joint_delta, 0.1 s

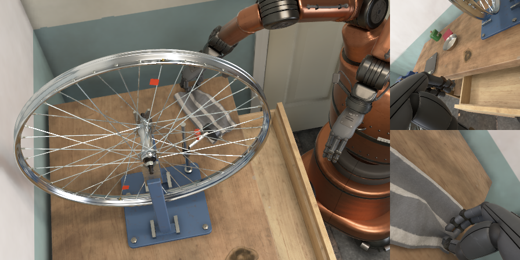R joints 13 54 -59 108 130 37 -121, 364 -559 893, -1 -1 -100, 78 -62 0, 7, tips 13 32 102, 20 51 104, 5 51 104, -9 33 51. L joints -87 53 -65 121 41 13 -3, 427 -42 1090, 0 0 -100, -100 0 0, 81, tips 13 10 103, 18 -89 104, 3 -89 105, -11 -90 102. Torso joints 197. Camera 1194 105 2245, -43 -35 -83, -57 82 -5

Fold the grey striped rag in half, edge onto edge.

R500517485521560576433535t499475504i501523502m500522503r500500503
